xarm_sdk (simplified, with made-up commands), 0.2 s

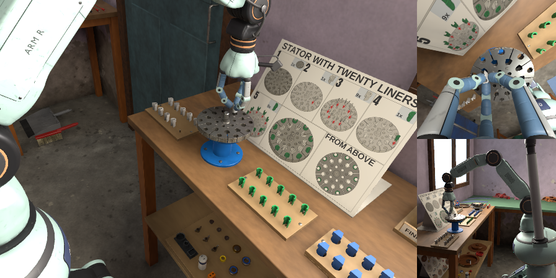R 525 23 144, 0 0 -100, -94 -35 0, 6, tips 0 -10 146, 11 5 146, -11 5 146. Base. Camera 16 -510 568, 50 62 -60, 81 -59 7
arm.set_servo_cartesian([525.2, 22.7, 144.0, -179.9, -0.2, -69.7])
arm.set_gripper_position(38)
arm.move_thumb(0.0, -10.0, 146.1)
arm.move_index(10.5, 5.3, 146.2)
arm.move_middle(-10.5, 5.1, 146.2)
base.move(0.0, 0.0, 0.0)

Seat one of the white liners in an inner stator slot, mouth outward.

arm.set_servo_cartesian([526.0, 22.1, 144.0, -179.9, -0.2, -69.2])
arm.set_gripper_position(0)
arm.move_thumb(0.0, -9.4, 145.5)
arm.move_index(6.9, 3.9, 144.8)
arm.move_middle(-6.8, 3.9, 144.8)
base.move(-0.1, 0.2, 0.0)
